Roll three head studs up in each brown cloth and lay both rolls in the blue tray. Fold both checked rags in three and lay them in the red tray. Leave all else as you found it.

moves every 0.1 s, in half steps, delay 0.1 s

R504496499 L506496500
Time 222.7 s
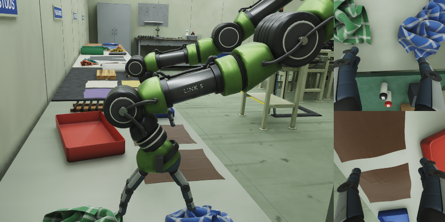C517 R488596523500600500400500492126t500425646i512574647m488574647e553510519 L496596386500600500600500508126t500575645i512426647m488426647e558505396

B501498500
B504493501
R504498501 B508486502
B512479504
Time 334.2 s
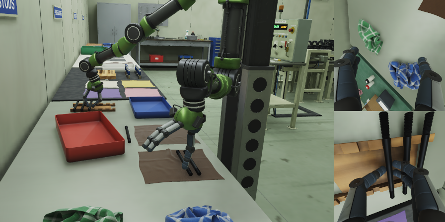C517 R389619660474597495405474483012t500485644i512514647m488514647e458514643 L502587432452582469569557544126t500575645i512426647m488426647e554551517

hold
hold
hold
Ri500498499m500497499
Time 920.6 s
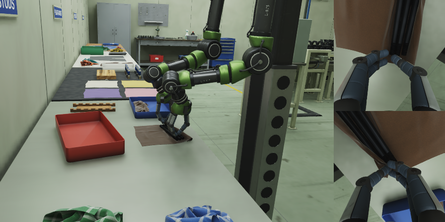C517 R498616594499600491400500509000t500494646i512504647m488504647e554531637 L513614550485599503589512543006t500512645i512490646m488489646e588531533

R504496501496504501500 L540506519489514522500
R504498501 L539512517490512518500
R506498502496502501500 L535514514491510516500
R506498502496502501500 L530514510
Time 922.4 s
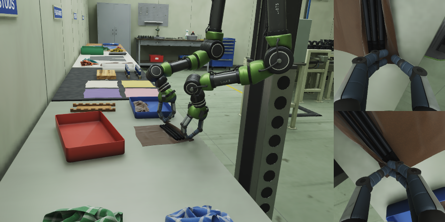C517 R500615594498599485401500513000t500494646i512504647m488504647e557531640 L526620554469595496590531532006t500512645i512489646m488489646e604529528

L502502501
hold
hold
hold
hold
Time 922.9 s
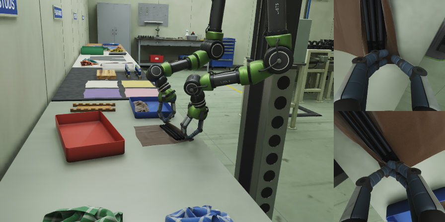C517 R500615594498599485401500513000t500494646i512504647m488504647e557531640 L526620554469595496590531532006t500512645i512489646m488489646e604529528

L502500501501502498500t500506500i500494500m500495500
L498502499503504492500t500516500i500486500m500486500
L496502501503506484500t500519500i500486500m500486500
L494502500505506478500t500519500i500488500
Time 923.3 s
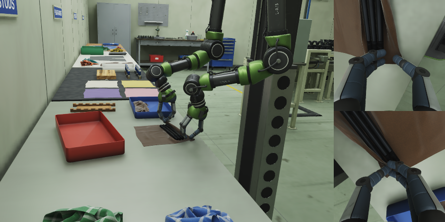C517 R500615594498599485401500513000t500494646i512504647m488504647e557531640 L526620554471596497591529531020t500519644i512482646m488481646e604529528

R502500501 L492504497506504477500t500516501i500491501
L492506497506502475500t500513501i500493501
L492506497506500477500i500493501
L494504498504500482500t500507501
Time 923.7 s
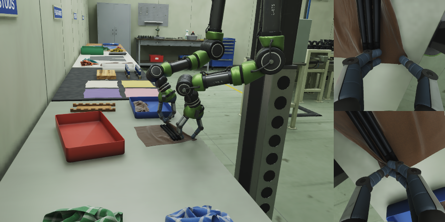C517 R500615594498599485401500513000t500494646i512504647m488504647e557531640 L524620554482598501594517530040t500531644i512475645m488474646e597530531

L497504497t500503501i500494502
L496502499t500500501
L496502499t500498501i500495502
L496502499t500497501i500496502
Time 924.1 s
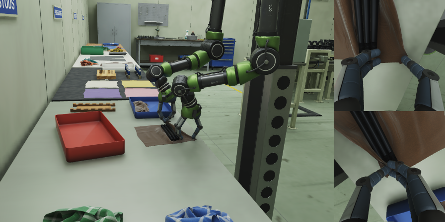C517 R500615594498599485401500513000t500494646i512504647m488504647e557531640 L524620554488599502595511530044t500535645i512472646m488474646e593531532

Lt500496501i500497502
Lt500496501i500498502
L498504499t500496500i500499501
Lt500497500
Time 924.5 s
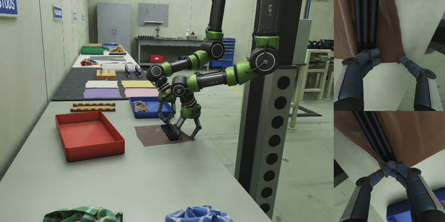C517 R500615594498599485401500513000t500494646i512504647m488504647e557531640 L523620554488599502595511530040t500529646i512471648m488474646e592531532

L498502499t500497500i500501500
hold
hold
hold
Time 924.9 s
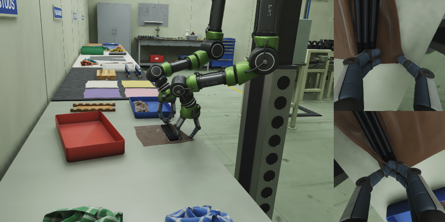C517 R500615594498599485401500513000t500494646i512504647m488504647e557531640 L523620554488599502595510530036t500526646i512473648m488474646e591531532

Li500500499
Li500501499
hold
Lt500501500
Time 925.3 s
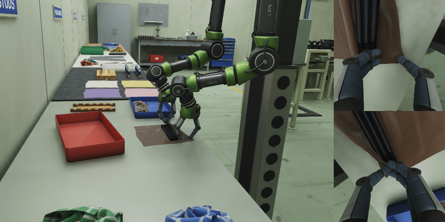C517 R500615594498599485401500513000t500494646i512504647m488504647e557531640 L523620554488599502595510530035t500526646i512474647m488474646e591531532

hold
hold
L502496501499498504500t500509500i500493500m500492500
L504492499498496506500t500514499i500490500m500490500
L504486499496494511500t500514499i500490500
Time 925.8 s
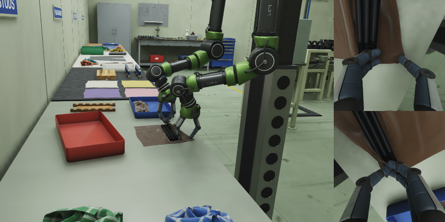C517 R500615594498599485401500513000t500494646i512504647m488504647e558531640 L523620554487599501595512531047t500533646i512470647m488469647e592531532

L504480499495490515500t500510499i500492500
L506478500494488517500t500501500
L510478501494484519500t500497501i500499500
L518480504491482520500t500496501i500501500
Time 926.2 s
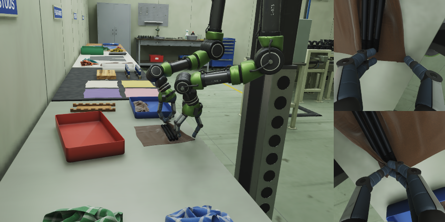C517 R500615594498599485401500513000t500494646i512504647m488504647e558531640 L523617553481598498592519535060t500541645i512463647m488465646e596531531

L526484504491480522500
L530488506491480522500
L530494506491482520500t500499500
L526502504492482516500
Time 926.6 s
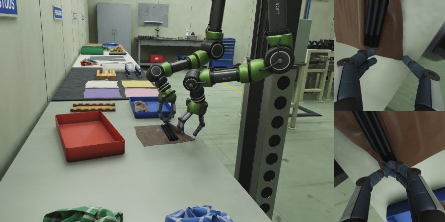C517 R500615594498599485401500513000t500494646i512504647m488504647e557531640 L526615554470595491585531543057t500538646i512463647m488464646e605529528

L522510505493484515500
L516514503494488511500
L511514504495490509500
L508510503
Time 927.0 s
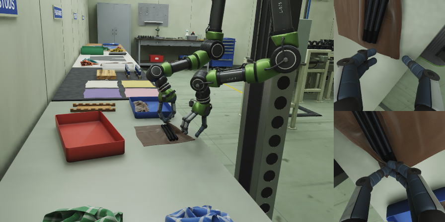C517 R500615594498599485401500513000t500494646i512504647m488504647e557531640 L529616554464592484578539548056t500537646i512464647m488464646e610527523

hold
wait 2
L502500501
hold
L502500501t500496500i500504500m500504500
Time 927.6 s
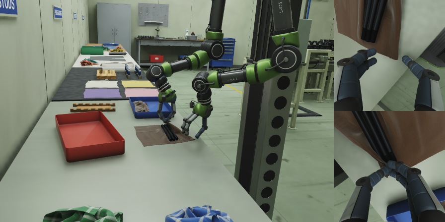C517 R500615594498599485401500513000t500494646i512504647m488504647e557531640 L530617555463591483577541549056t500537646i512464647m488464646e610527522

L502500501501502496500t500488500i500512500m500512500
L501500503503502492500t500488500i500512500
L499500504507504485500t500497499i500503500m500502500
L497500503509504480500t500490497i500508498m500508498
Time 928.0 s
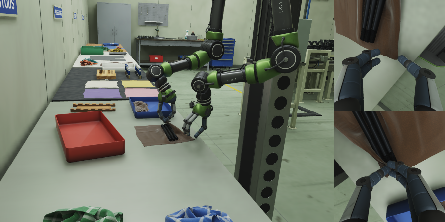C517 R500615594498599485401500513000t500494646i512504647m488504647e557531640 L530617555466593484579537549036t500527646i512474647m488474646e609528524

L499500504510504476500t500497499i500502499m500502499
L498500506511504474500t500489497i500509498m500508498
L498500506511504474500t500502501i500500501m500500501
L497502508511506474500t500497500i500503500m500502500
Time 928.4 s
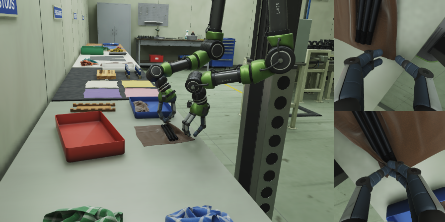C517 R500615594498599485401500513000t500494646i512504647m488504647e557531640 L529618556478597490584524549023t500520643i512479645m488479645e604529528

L497504508511506474500t500505502i500498501m500498501
L497506509511506474500
L497508509511506474500t500503501
L496508507510504476500m500499501
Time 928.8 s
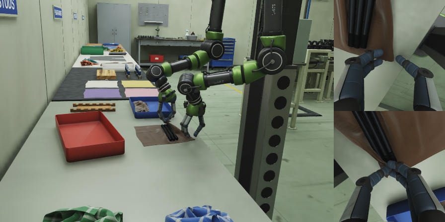C517 R500615594498599485401500513000t500494646i512504647m488504647e557531640 L529619557492600497588509547029t500524645i512478646m488478646e596531531

L496508505508504482500
L499506502
hold
hold
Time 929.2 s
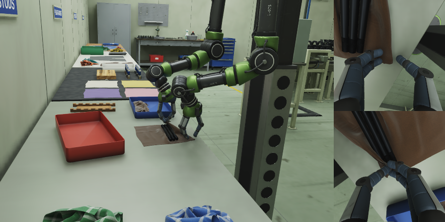C517 R500615594498599485401500513000t500494646i512504647m488504647e558531640 L529620558500600500589500546029t500524645i512478646m488477647e592531532

hold
L502500501
L502502501
hold
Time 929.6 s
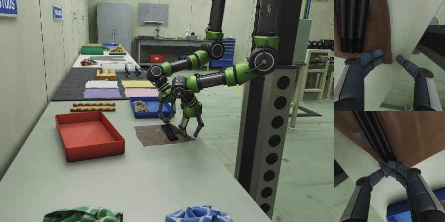C517 R500615594498599485401500513000t500494646i512504647m488504647e558531640 L529620558500600500589500546029t500524645i512478646m488477647e591531532

L502504501
L502504501
L502506501
L502506501
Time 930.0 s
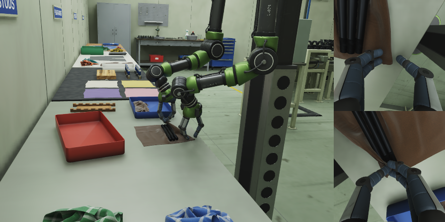C517 R500615594498599485401500513000t500494646i512504647m488504647e558531640 L529621558500600500589500546029t500524645i512478646m488477647e591531532

L502506501
L502506501
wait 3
L501504498t500496500i500504500m500504500
L499504497
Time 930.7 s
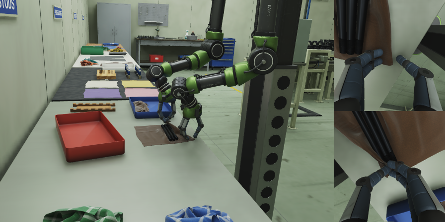C517 R500615594498599485401500513000t500494646i512504647m488504647e557531640 L529621558500600500589500545029t500524645i512478646m488478646e591531532

L497504497t500495500i500504500m500504500
L497504497t500496500i500504500m500504500
L495504496t500496500i500504500m500504500
L495504496t500496500i500504500
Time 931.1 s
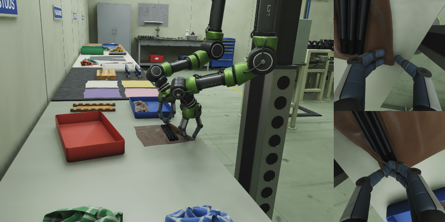C517 R500615594498599485401500513000t500494646i512504647m488504647e557531640 L528621557500600500589500546021t500520645i512482646m488482646e590531533

L493504496t500496500i500504500m500504500
L493504496t500496501i500504501
L493504496t500496501i500504501m500503501
L494504494t500495500i500504500m500503500
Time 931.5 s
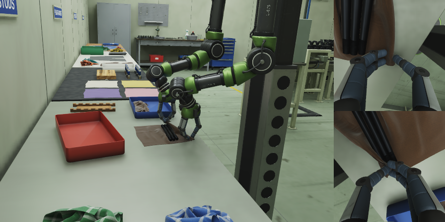C517 R500615594498599485401500513000t500494646i512504647m488504647e557531640 L527621557500600500589500546011t500516646i512488646m488487646e589531533

L494504494t500494500i500505500m500504501
L494504494t500494500i500505500m500505500
L495504496t500495500i500505500m500504500
L497504497t500495500i500505500m500505500
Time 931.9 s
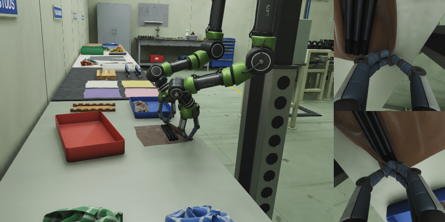C517 R500615594498599485401500513000t500494646i512504647m488504647e557531640 L526621556500600500589500546000t500510646i512493647m488492646e588531533

Lt500495500i500505500m500505500
Lt500494500i500505500m500505500
Lt500493499m500506499
Lt500492497i500506498m500505498
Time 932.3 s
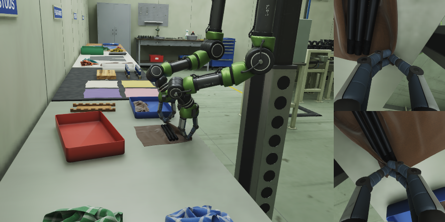C517 R500615594498599485401500513000t500494646i512504647m488504647e557531640 L525621556500600500589500545000t500508647i512495648m488495647e588531533

Lt500483491i500514493m500512494
Lt500476486i500520490m500518491
Lt500475485i500521489m500519490
hold
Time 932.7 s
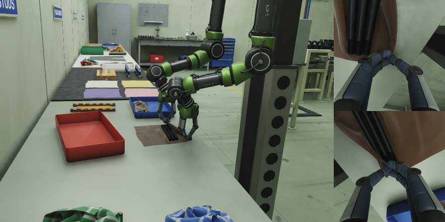C517 R500615594498599485401500513000t500494646i512504647m488504647e557531640 L525621556500600500589500546000t500507646i512496648m488495647e588531533

Lm500519490
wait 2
L503502499
L503496499502498501500
L503490497
L503482497505496504500
L501478496505496504500
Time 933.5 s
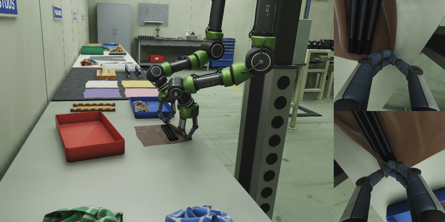C517 R500615594498599485401500513000t500494646i512504647m488504647e557531640 L525620556500600501589500546000t500507646i512496647m488495647e588531533

L499476496507496504500
L496478494
L494480494505496504500
L490480492
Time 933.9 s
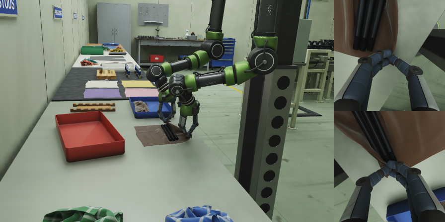C517 R500615594498599485401500513000t500494646i512504647m488504647e558531640 L524616555497600505588500548000t500507646i512496647m488495647e591531533

L486482491505496504500
L482484490
L480486489505496504500
L480490489
